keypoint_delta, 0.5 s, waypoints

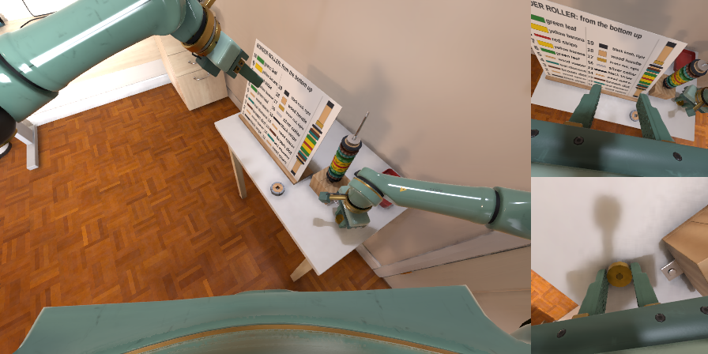R 240 614 226, 0 100 0, -10 0 100, 31. L -35 260 432, 53 76 37, 57 0 -82, 48. Base. Camera 1329, 0 85 53, 100 0 0

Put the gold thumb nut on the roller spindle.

R500492499499501511501500492 L500500500
